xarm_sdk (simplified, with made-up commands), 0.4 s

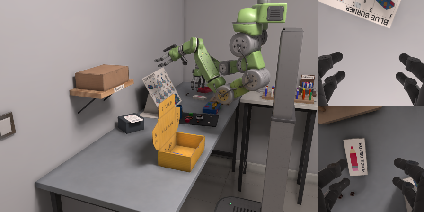R 490 -492 962, 2 1 -100, 22 98 2, 76, tips 19 -46 147, 18 46 147, -18 46 147, -18 -46 147. L 570 21 1261, 88 -32 -35, 15 89 -42, 92, tips 18 54 147, 18 -54 146, -18 -54 147, -18 53 147. Base. Camera -81 1599 1525, 38 -87 -31, -92 -39 -2
right.set_servo_cartesian([489.7, -491.9, 962.3, 179.0, 0.8, 167.4])
right.set_gripper_position(512)
right.move_thumb(18.5, -45.9, 146.6)
right.move_index(18.4, 46.0, 146.5)
right.move_middle(-18.4, 46.3, 146.9)
right.move_ring(-18.4, -46.4, 146.8)
left.set_servo_cartesian([569.7, 20.8, 1261.1, -129.3, 56.9, -144.1])
left.set_gripper_position(622)
left.move_thumb(18.4, 53.8, 146.7)
left.move_index(18.4, -54.5, 146.2)
left.move_middle(-18.4, -53.7, 146.8)
left.move_ring(-18.4, 53.4, 146.5)
base.move(0.0, 0.0, 0.0)

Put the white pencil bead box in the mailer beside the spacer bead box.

right.set_servo_cartesian([484.3, -528.4, 950.7, 179.9, 0.3, 167.3])
right.set_gripper_position(509)
right.move_thumb(18.5, -45.7, 146.6)
right.move_index(18.4, 46.3, 146.5)
right.move_middle(-18.4, 45.9, 146.9)
right.move_ring(-18.4, -46.7, 146.8)
left.set_servo_cartesian([569.7, 20.7, 1261.1, -129.3, 56.9, -144.1])
left.set_gripper_position(620)
left.move_thumb(18.3, 54.5, 146.8)
left.move_index(18.4, -54.9, 146.2)
left.move_middle(-18.4, -54.2, 146.7)
left.move_ring(-18.4, 53.8, 146.5)
